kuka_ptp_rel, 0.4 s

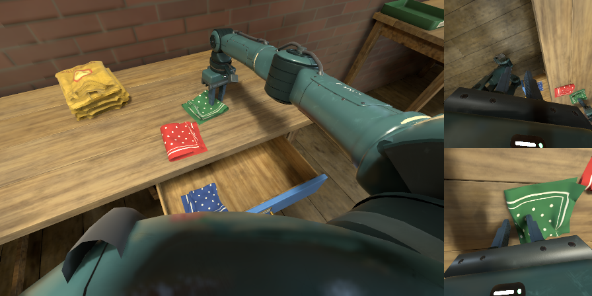R joints 76 15 -75 20 82 -80 -13, 647 -264 836, 2 12 -99, -28 95 11, 35. L joints 98 90 -65 131 112 -109 -78, 281 348 1094, 7 -5 -100, 83 -55 9, 29. Torso joints 385. Base. Head -25 52. Camera 97 -32 1306, 56 -26 -79, -42 -91 0

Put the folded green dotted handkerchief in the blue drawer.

R: PTP_REL {A1 -0.38, A2 0.93, A3 0.00, A4 2.68, A5 -0.19, A6 0.02, A7 1.84}
R: GRIP(26.6)
L: PTP_REL {A1 -0.02, A2 0.06, A3 -0.01, A4 -0.02, A5 -0.02, A6 0.02, A7 -0.08}
